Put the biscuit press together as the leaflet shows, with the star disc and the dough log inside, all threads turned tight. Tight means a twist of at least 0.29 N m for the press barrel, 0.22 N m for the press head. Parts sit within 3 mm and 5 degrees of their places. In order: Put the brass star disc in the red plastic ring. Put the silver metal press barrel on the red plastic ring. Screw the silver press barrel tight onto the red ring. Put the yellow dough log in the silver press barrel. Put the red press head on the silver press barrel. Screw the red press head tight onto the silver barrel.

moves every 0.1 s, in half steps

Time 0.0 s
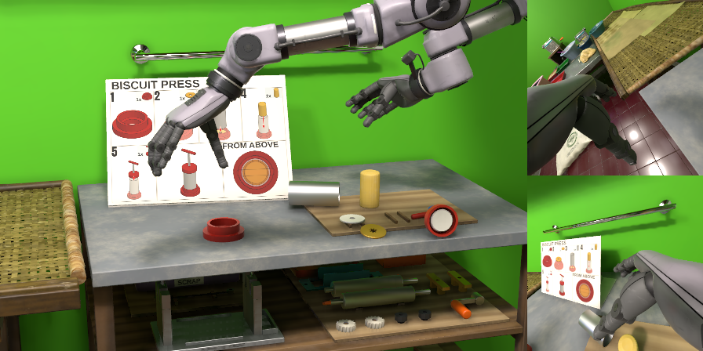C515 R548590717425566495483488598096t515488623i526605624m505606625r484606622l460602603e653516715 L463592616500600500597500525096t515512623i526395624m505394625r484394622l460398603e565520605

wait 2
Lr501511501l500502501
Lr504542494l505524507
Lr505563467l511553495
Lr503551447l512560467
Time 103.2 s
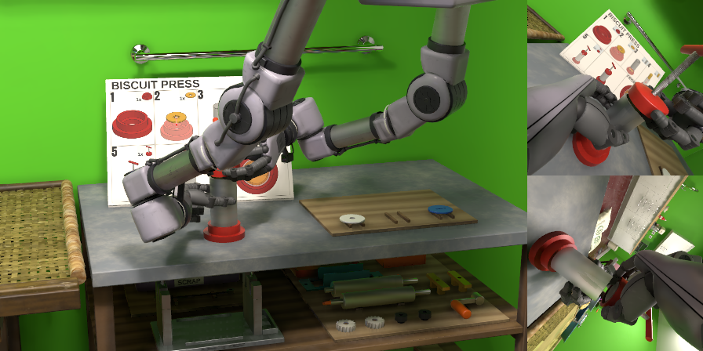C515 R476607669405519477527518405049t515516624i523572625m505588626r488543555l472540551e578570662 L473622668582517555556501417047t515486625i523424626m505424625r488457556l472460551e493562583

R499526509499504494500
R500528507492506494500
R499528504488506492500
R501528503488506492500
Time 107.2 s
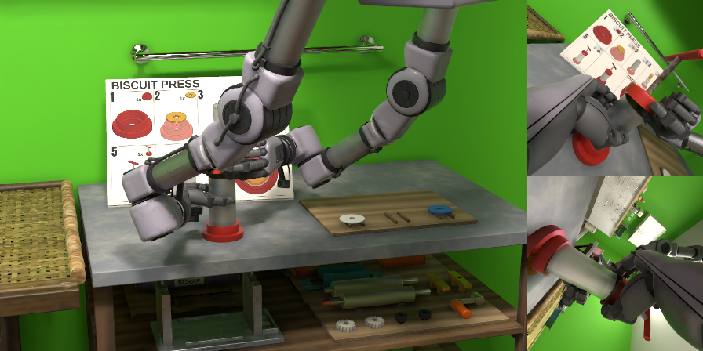C515 R475608672403502476524493403047t517518624i523570624m505590626r488543555l472540551e569568667 L473622668582517555556500417047t514485625i523424626m505423626r488457556l472460551e493562583

R500482500
R507474500499500494500t500528493i500496500
R519476501494500487500
R533484501491500477500
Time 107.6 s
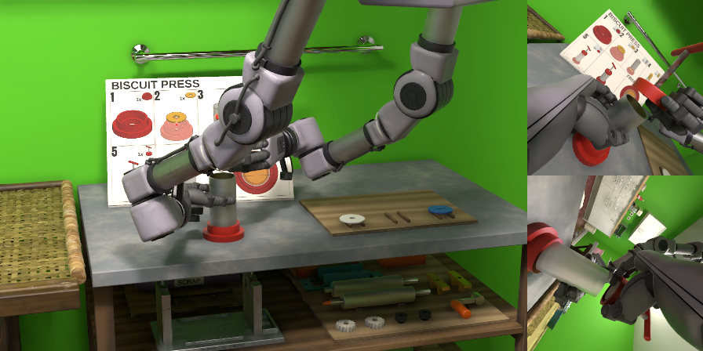C515 R476604672403506476523491403047t516518624i523569624m505589626r488543555l472540551e573569665 L473622668582517555556500417047t515486625i523424626m505424626r488457556l472460551e493562583

R544490498489500469500
R548494496487500465500
R548494496487498462500
R544496498487496462500
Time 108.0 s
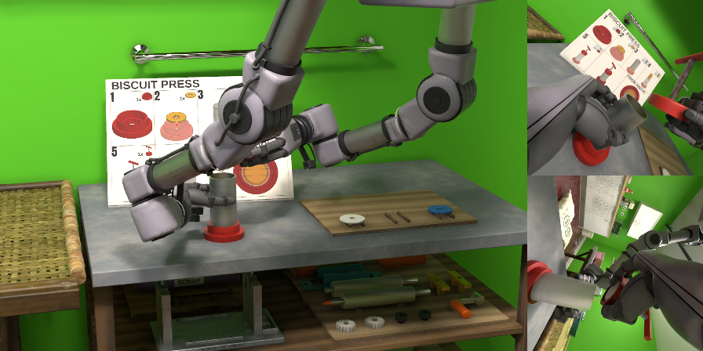C515 R486603671407528475520478405047t516517624i522569624m505589626r488543555l472540551e584570664 L473622668582517555556500417047t515486625i523424626m505424626r488457556l472460551e493562583

R536500500488496463500
R529506500489500462500
R519512503491502463500
R511518505491502463500
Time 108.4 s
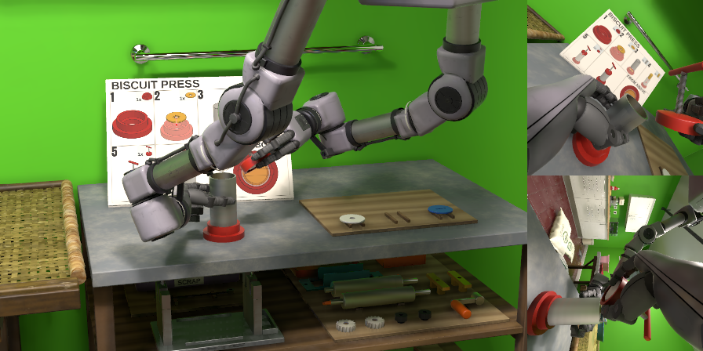C515 R493605671418550471512466407047t516517624i522569624m505589626r488543555l472540551e588570665 L473622668582517555556500417047t515486625i523424626m505424626r488457556l472460551e493562583

R504522505491504463500
R499522504492506461500
R498520503492506461500
R495516504492506461500
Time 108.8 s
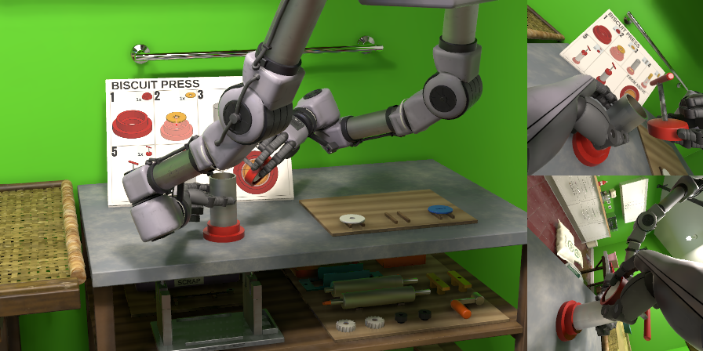C515 R494611672434569470498459409047t516517624i522569624m505589626r488543555l472540551e586569667 L473622668582517555556500417047t515486625i523424626m505424626r488457556l472460551e493562583

R496510507493508464500
R497506512493510464500
R501504517493510464500
R506504521493512464500
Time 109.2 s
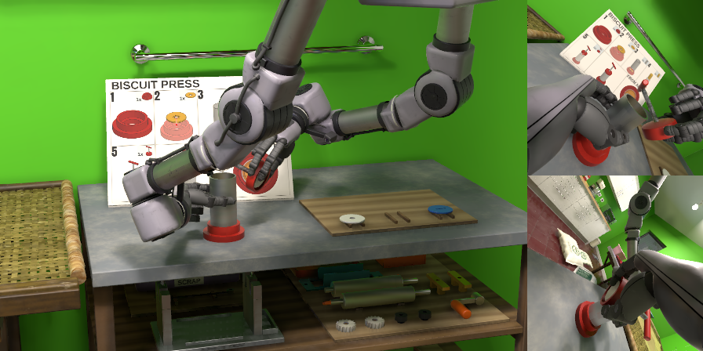C515 R494613674452582469481456412047t516517624i522569624m505589626r488543555l472540551e582569670 L473622668582517555556500417047t515486625i523424626m505424626r488457556l472460551e493562583

R511506519494514462500
R514508514496514463500
R519510508496512463500
R523514498496512463500
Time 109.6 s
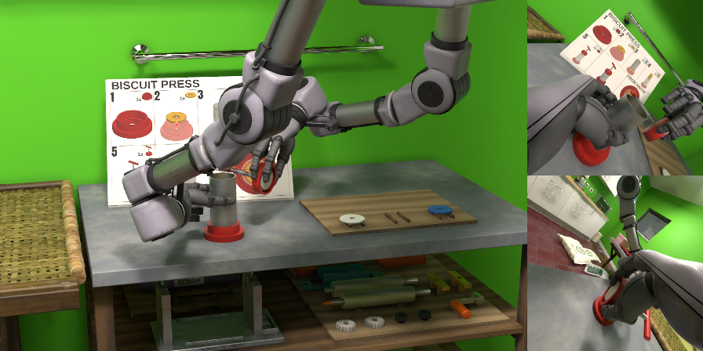C515 R498615677473591469461461417047t516517624i522569624m505589626r488543555l472540551e582568673 L473622668582517555556500417047t515486625i523424626m505424626r488457556l472460551e493562583

R527516492497510462500
R529522488498510463500
R531530489498512463500
R529536493498512463500
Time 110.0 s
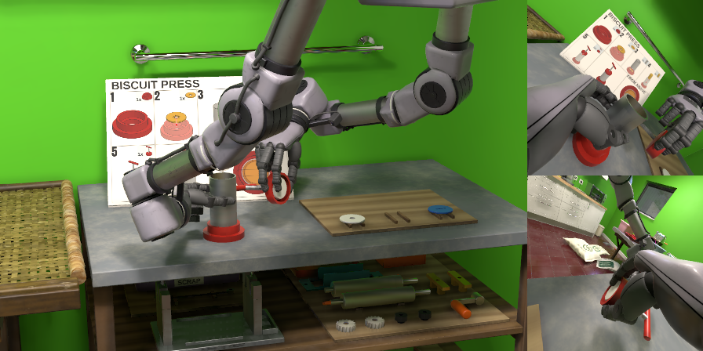C515 R505620675496595469445472421047t516517624i522569624m505589626r488543555l472540551e583568672 L473622668582517555556500417047t515486625i523424626m505424626r488457556l472460551e493562583

R529540496498514463500
R521538497499512473500
R513536499499506487500
R502526501
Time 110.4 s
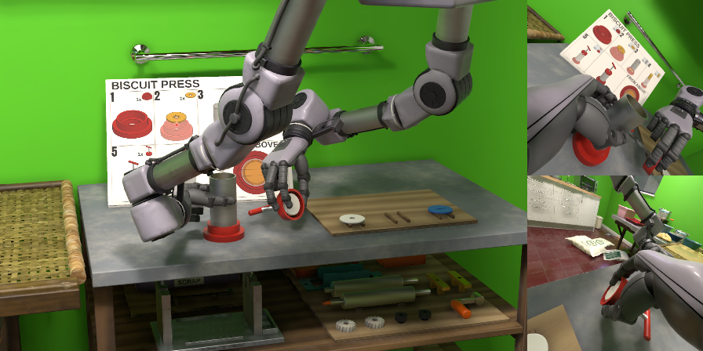C515 R510628674512594467435482426047t516517624i522569624m505589626r488543555l472540551e582568672 L473622668582517555556500417047t515486625i523424626m505424626r488457556l472460551e493562583

R499512502501500498500t500529492i500498499
hold
hold
hold
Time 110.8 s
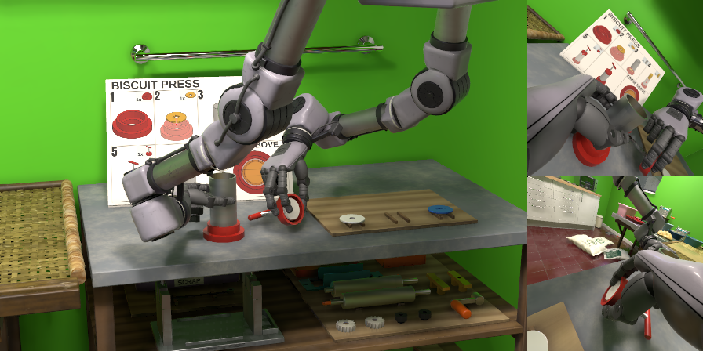C515 R510629675513594467435483426047t515518624i522569624m505590626r488543555l472540551e581568672 L473622668582517555556500417047t515486625i523424626m505424626r488457556l472460551e493562583

hold
R500508500
R500514500502498501500
R500516500503498499500
R500514500503500499500t503529492i500499500
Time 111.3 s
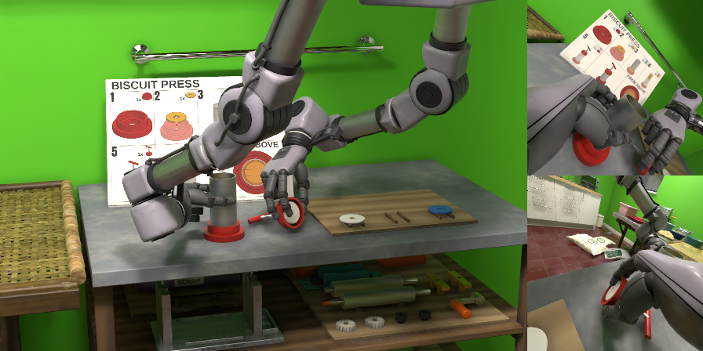C515 R510632675513594468435484426047t515518624i522569624m505590626r488543555l472540551e580568672 L473622668582517555556500417047t515486625i523424626m505424626r488457556l472460551e493562583

R500510500503500499500
R500506500
R500504500 Lt507453483
hold
